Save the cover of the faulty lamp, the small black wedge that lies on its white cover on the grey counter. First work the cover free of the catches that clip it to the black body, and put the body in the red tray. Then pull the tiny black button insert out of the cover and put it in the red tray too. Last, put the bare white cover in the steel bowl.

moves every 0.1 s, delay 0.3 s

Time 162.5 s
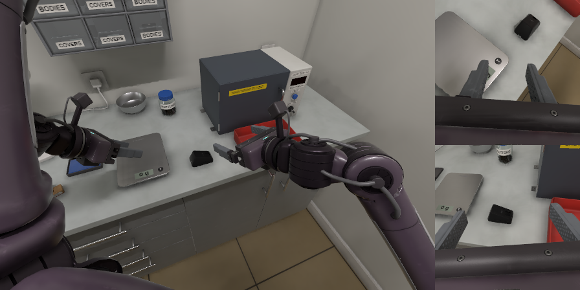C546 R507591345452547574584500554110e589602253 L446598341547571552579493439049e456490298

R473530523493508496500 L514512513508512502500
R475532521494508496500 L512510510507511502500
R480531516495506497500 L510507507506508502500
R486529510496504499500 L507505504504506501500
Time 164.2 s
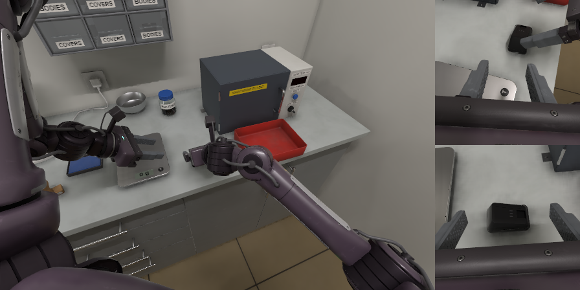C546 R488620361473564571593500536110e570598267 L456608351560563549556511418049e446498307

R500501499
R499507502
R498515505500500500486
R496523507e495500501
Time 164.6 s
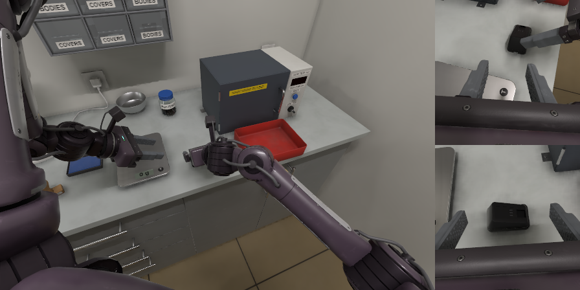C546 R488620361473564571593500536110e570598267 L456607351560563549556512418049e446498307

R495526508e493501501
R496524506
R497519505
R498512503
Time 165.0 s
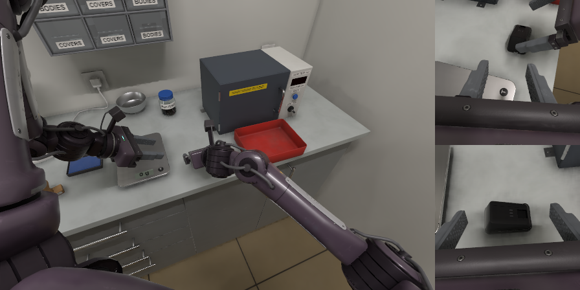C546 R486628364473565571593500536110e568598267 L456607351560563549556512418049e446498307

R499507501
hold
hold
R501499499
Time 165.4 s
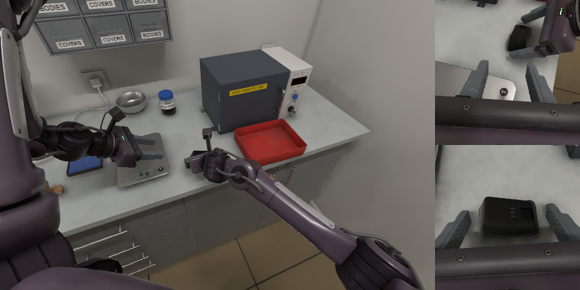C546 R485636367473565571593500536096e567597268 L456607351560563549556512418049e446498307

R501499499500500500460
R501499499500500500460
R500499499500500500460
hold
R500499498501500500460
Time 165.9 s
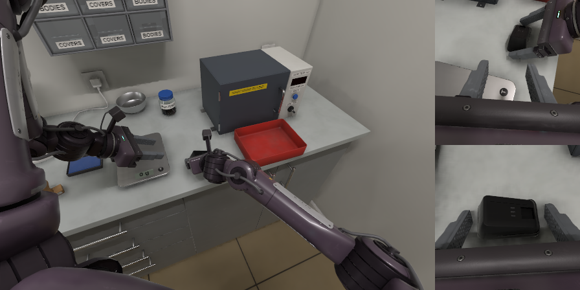C546 R485637367473565571593500536096e567597268 L456607351560563549556512418049e446498307

R501499498501500500460
R501499498500500500490
R501499499500500500490
R500499499500500500490
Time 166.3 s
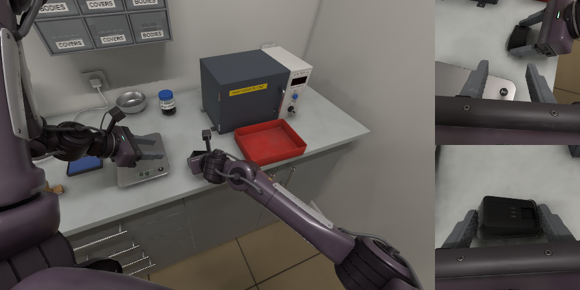C546 R485637367473564572593500536079e567597268 L456607351560563549556512418049e446498307

hold
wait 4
R501487499500499501500
R501475499499499503500
R500465499498498505500
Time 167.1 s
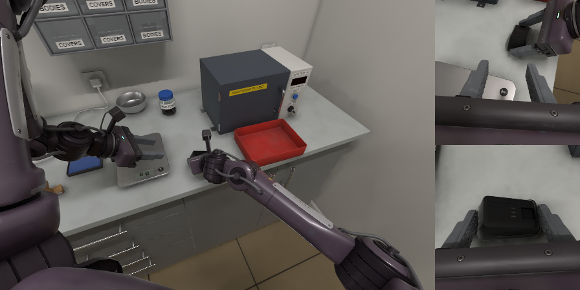C546 R485637367473564572593500536079e567597268 L456607351560563549556512418049e446498307

R499460499498497506500
R499459500497496510500e494499502
R499463501495495514500
R499471501495494515500
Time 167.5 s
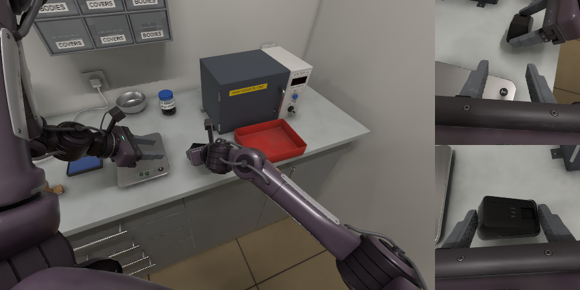C546 R484623367466564569592507538079e567596269 L456607351560563549556512418049e446498307

R499478501495494515500 L502498499
R499482501495494516500 L509496504
R499482501495494516500 L518492509
R500481501495494515500 L527489514
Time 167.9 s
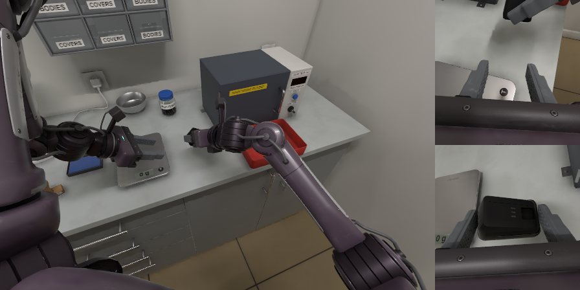C546 R484610368447559561584530544079e565596269 L456607351560563549556511418049e446498307

R500481501496494514500 L533487518
R500484500496495513500 L536487521
R500487500497496511500 L536489522e536502495
R500490500498497507500 L530499519e537511504
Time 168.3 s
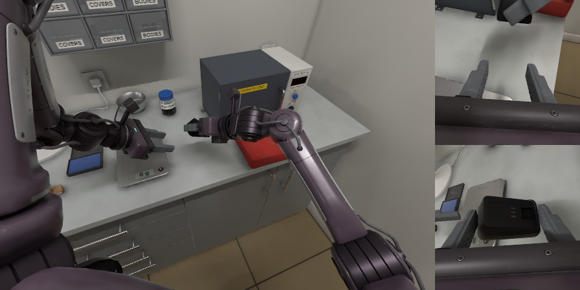C546 R483601369428548550569554549079e564594271 L469603359560563549556511418049e455495303

R500493499499498505500 L524508515e532518510
R500496499 L517510511e522517510
R500498498500500501500 L511508506e516514508
L505503502e510509505
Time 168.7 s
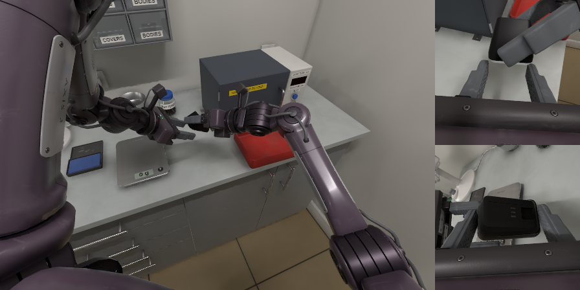C546 R483598370421541545561562550079e563593272 L480603366560563549556511418049e470498303

hold
hold
hold
L502497500
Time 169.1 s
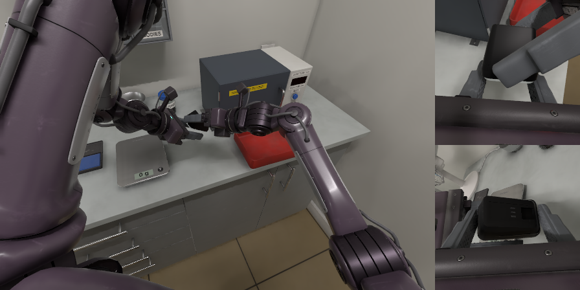C546 R483598370421541545560563549079e563593272 L483605368560563549556511418049e474502305

L503494500501500501500
L503494499
L503495499
L503496500
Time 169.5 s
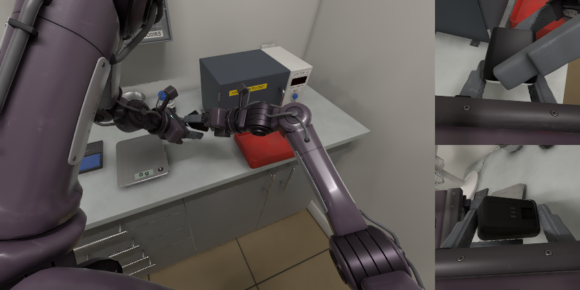C546 R483598370421541545560563549079e563593272 L484604369559563550556512418049e475501304

L503496500
hold
hold
L502497499500500500460
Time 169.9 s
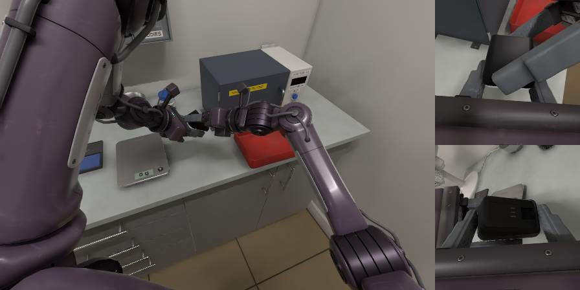C546 R483597370421541545560563549079e563593272 L484603369559564550556513418049e476500303

L502497499500500500460
L502497499500500500460
hold
L501498500500500500460
L501498499500500500490
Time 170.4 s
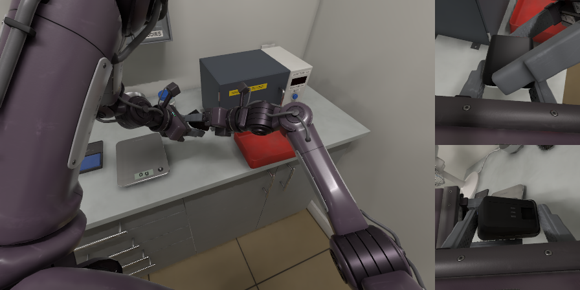C546 R483597370421541545560563549079e563593272 L484603369559564550556513418049e476500302

L501497499500500500490
L502497499500500500490
hold
hold
hold
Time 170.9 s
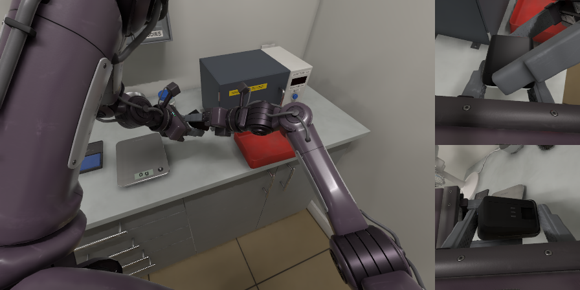C546 R483597370421540546560563549079e563593272 L484603369559564550556512418045e477500302

hold
R500500498 L500500498
R501499498 L498502498
R502497499 L497504497
R504494500 L495504497
R506491501 L494505496
R508489502 L493507495500500501500
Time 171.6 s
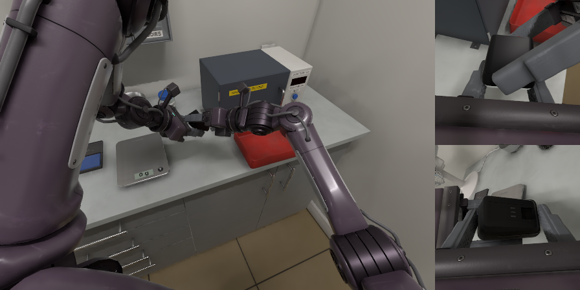C546 R483598370421541545561562549079e563592272 L484604369559563550556512418045e476501303

R508490500 L495507495
R504495499 L497504497
R504495500500500500500 L497503497
R504495500 L497503497
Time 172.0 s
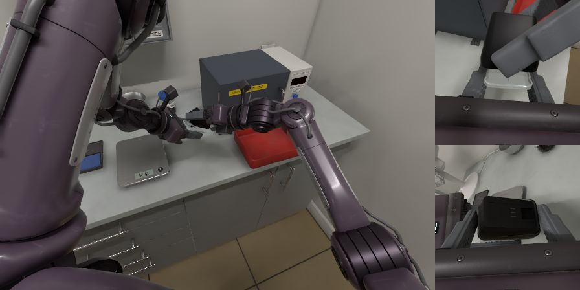C546 R485595371421541545561562549079e564591273 L482606368559564550556513418045e475502305

R502496499
hold
hold
hold
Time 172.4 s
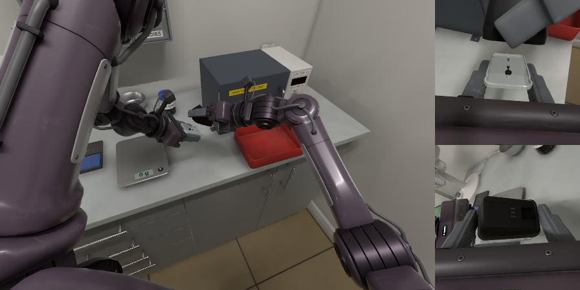C546 R486593371421541545561562549079e564590273 L481608368559564550556513418045e474503307

hold
hold
R500500498
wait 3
R510503503500500499500 L505499499501504501500
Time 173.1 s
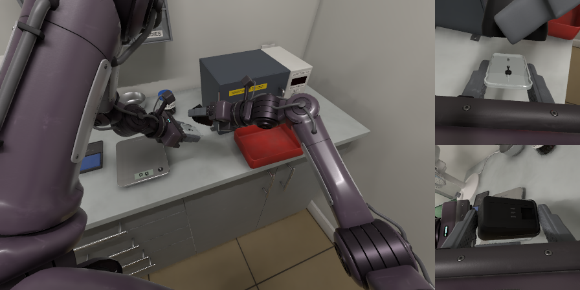C546 R486594371421541545561562549079e564590273 L481608368559564550556513418045e474503306

R521508508500501497500 L509499501502508503500
R531512512500502495500 L513500502503511505500
R537515514500503492500e509488504 L516500502504513506500
R542516512500504489500e511489503 L517499503504515507500
R544515510501505486500 L517499503504516507500
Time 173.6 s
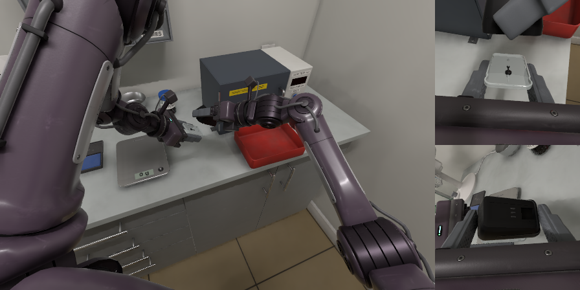C546 R492596374423544546563561549079e567587274 L484608368561565546548516414045e476504307

R545515507501506484500 L517500503505516507500
R544513505500506484500 L517500503505516507500
R544513505500506484500 L517499503504516507500
R544513505500506483500 L516499503504515507500
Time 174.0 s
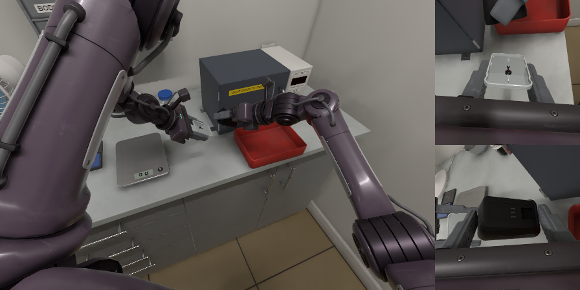C546 R511604380435556551576547544079e574583274 L491608370563569535525525406045e480506307

R544512505500506483500 L514500503504513506500
R544512504501506484500 L512500502503511504500e502505504
R544516504501506484500 L508499501502508503500
R541520505500505485500 L505499500502505502500
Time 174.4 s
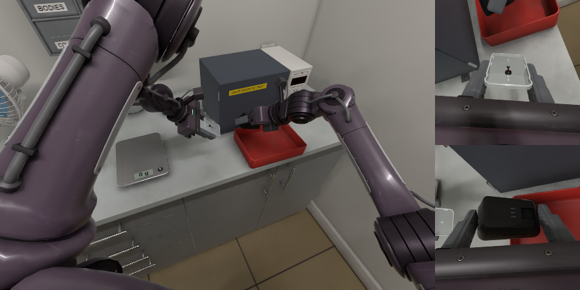C546 R530610383456570556589526537079e580579274 L498608372563574525499533406045e484510307

R530528505500504489500e498503500 L503499499501503501500
R518535504500503493500
R507534502500502496500
R501526501
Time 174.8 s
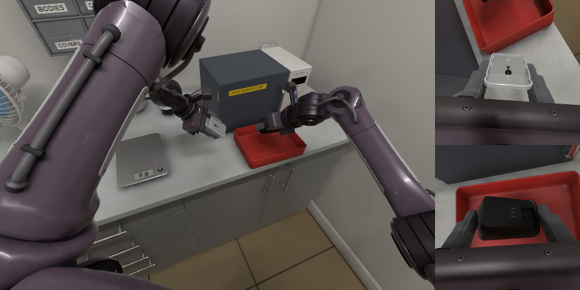C546 R548619386478578559595505530079e583579273 L501609373562576520487535407045e484511307

R499519499501500500500
R499512499501500500513
R500504499
hold
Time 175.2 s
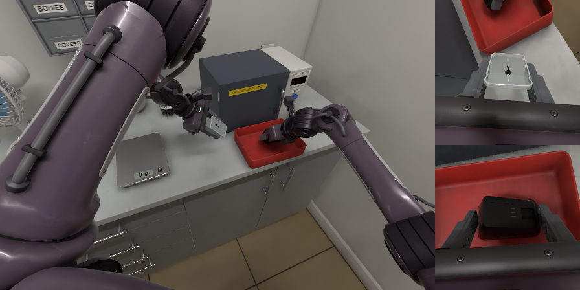C546 R551633388483579559596500527079e581582272 L501609373562576520487535407045e484510307

R500499498
hold
hold
R499487495501498500500
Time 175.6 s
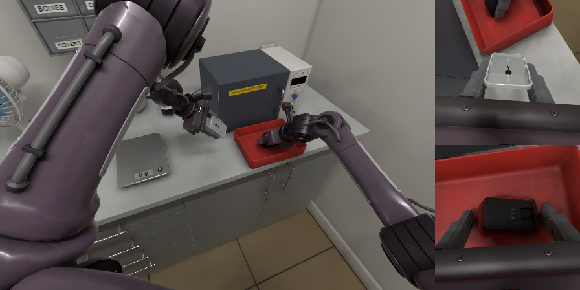C546 R551635388483578560596500528092e581583272 L501609373562576520487535407045e484510307

R497474493501497500500
R496464491502495500500
R493458490503493500500
R488459488504490500500
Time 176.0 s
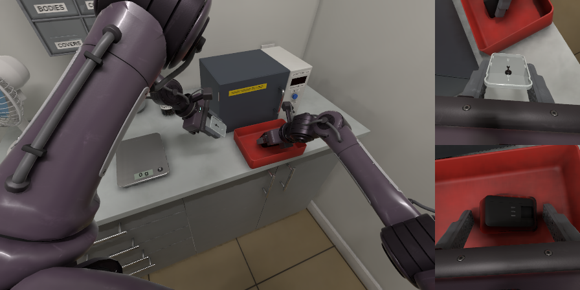C546 R551632387482578560596499529092e583582271 L501609373562576520487535407045e484510307

R483464487505486500460
R480475489506483500460
R479484490507483500460
R478488490507483500500e499504499
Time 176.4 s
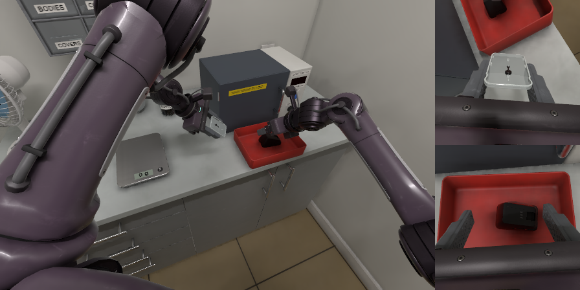C546 R546615383474575561591497541092e588579270 L501609373562576520487535407045e484510307

R478489489507483499460
R478489489507483499460
R479489489507483500460
R479488489507482500463
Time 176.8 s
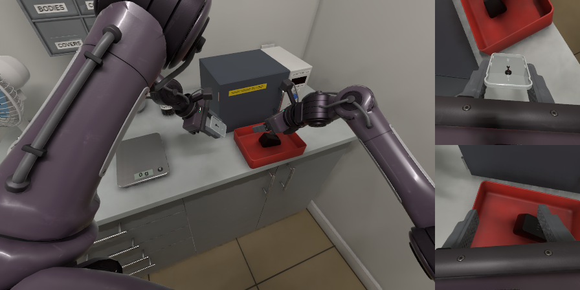C546 R537607379459569560577491563063e589580269 L501609373562576520487535407045e484510307

R479488489507483500500
R478488489507483500500
R478489488507483499500
R479489488506483499500
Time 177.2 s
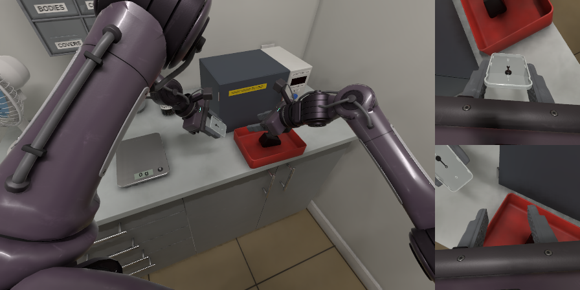C546 R527603375444563554558483580038e589579270 L501609373562576520487535407045e484510307

R479489488506483500500
R479489489507483500500
R478492490507484500500e493484510
R475499495505488500500e492481510
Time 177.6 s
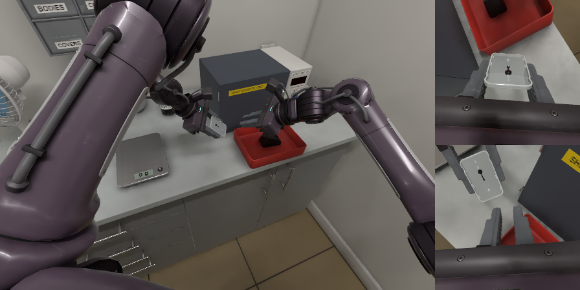C546 R517597370430558542532472591015e587576272 L501609373562576520487535407045e484510307

R475506500503492500500e486486510
R479508502e485493509
R486508503e489496506
R494504501
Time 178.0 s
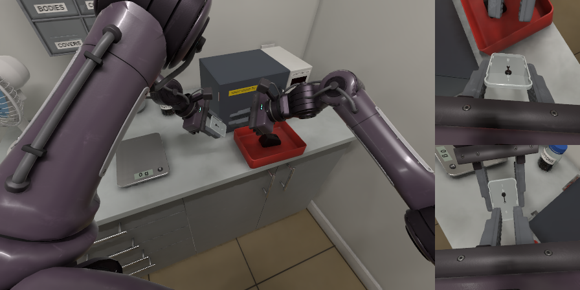C546 R507597368424555533516465593015e583570276 L501609373562576520487535407045e484511307

hold
hold
hold
R496502499
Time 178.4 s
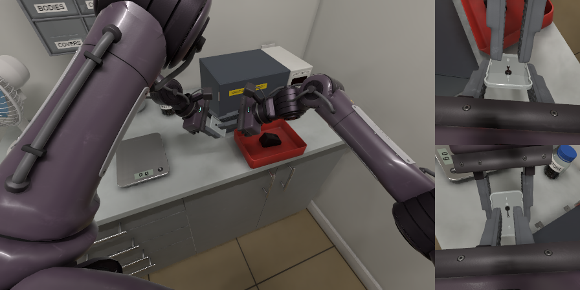C546 R502599370423555532514465593015e581569277 L501609373562576520487535407045e484510307

R493505501
R493505501
R494503500
R496502500
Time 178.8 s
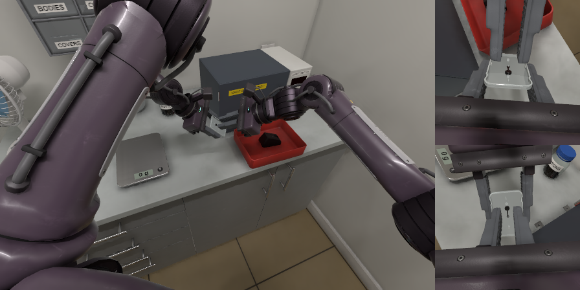C546 R501600370423555532514465593015e579569277 L501608373562576520487535407045e484510307

R497502500
R498501499501499500500
R499500498
R500500498500500500500
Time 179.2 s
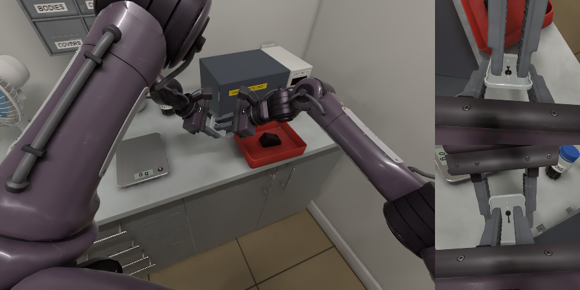C546 R498602371423555532514465593015e578569278 L501609373562576520487535407045e484510307

R500500498500500500485
hold
hold
hold
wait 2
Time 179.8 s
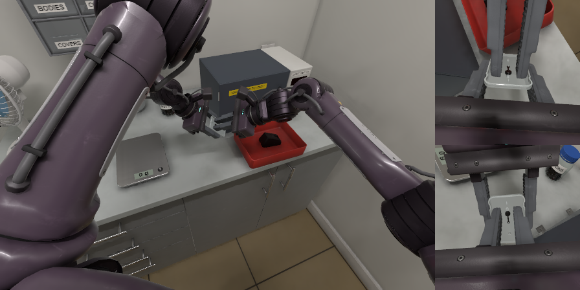C546 R498602371423555532513465593015e577569278 L501609374562576520487535407045e484510307

hold
hold
R501498497
R504497496
R506495495
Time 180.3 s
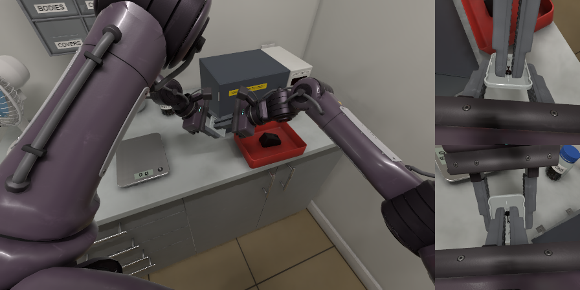C546 R498602371423555532513465593005e577569278 L501609374562576520487535407045e484510307

R508494495
R509493494
R509492494
R506495496
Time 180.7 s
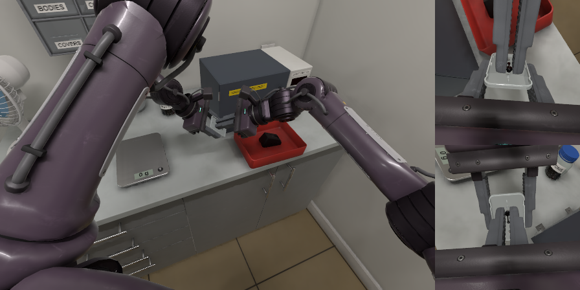C546 R500601370423555532513465593005e579569277 L501608373562576520487535407045e484510307

hold
R500499498
hold
hold
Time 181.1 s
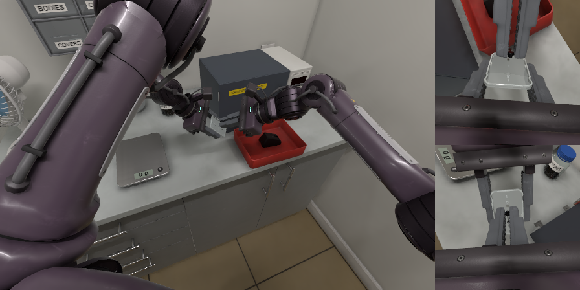C546 R503599369423555532513465593005e582569277 L501608373562576520487535407045e484510307

hold
Re499499502 Le499504499
Re499501502 L500498498e499506497
R501498498e498504503 Le500508496
Re498506503 Le500510495
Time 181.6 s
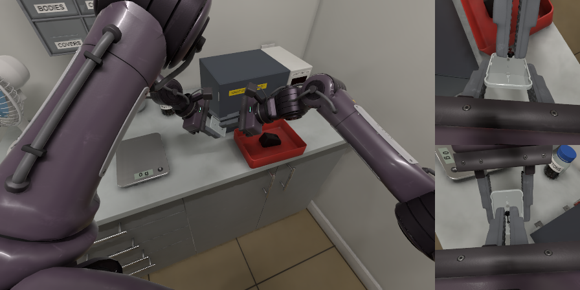C546 R503598369423555532513465593005e582568277 L501608373562576520487535407045e484510307

Re497507503 Le499512494
Re497508503 L501498499e498512494
R500498498e497507503 Le498512494
Re497507503 Le498512495
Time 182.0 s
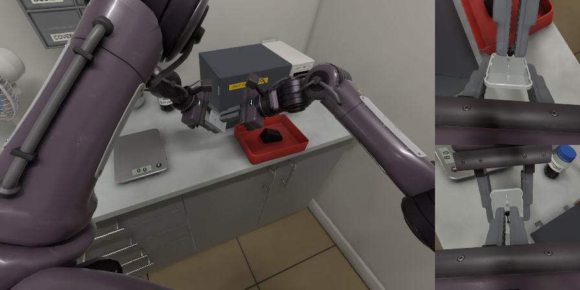C546 R503590369423555532513465593005e582563277 L501599373562576520487535407045e484505304

Re496506503 L501499498e499511496
Re496505503 Le499510497
R500500498e497504502 Le498509498
Re496504502 L500500499
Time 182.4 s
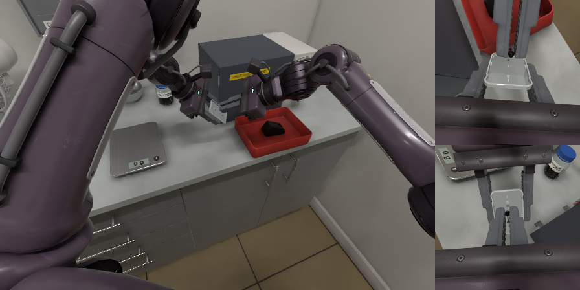C546 R503582369423555532513465593005e582559278 L501592373562576520487535407045e484502301

hold
hold
hold
hold
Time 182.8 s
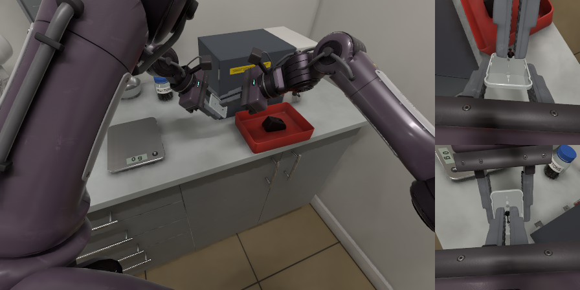C546 R503579369423555532513465593005e581558279 L501589374562576520487535407045e483501299

R510499497498504500500 L495500502500496499500
R519498497496508499500 L488501506500491499500
R522500499494511499500 L482501510499488498500
R521504500493513499500 L479501512499486497500
R519509503492515499500 L475502514499484497500
